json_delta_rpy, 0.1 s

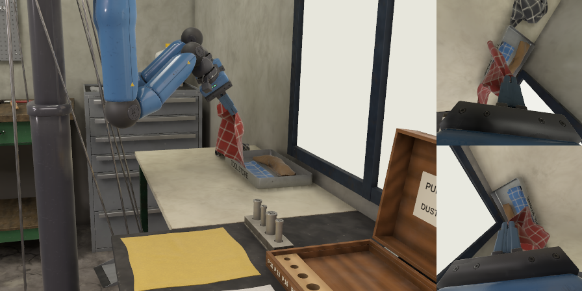R 447 -54 1051, 60 0 -80, -77 26 -58, 2. L 453 98 1080, 48 0 -88, 84 30 46, 2. Base. Camera -32 -1522 1289, 27 93 -23, 96 -28 1

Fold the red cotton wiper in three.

{"right": {"position": {"x": 0.0, "y": -0.6, "z": 4.9}, "rotation": {"roll": -0.9, "pitch": 1.8, "yaw": 2.2}, "grip": 0.00}, "left": {"position": {"x": -0.1, "y": 1.0, "z": -2.7}, "rotation": {"roll": 1.5, "pitch": 0.3, "yaw": -2.6}, "grip": 0.00}}
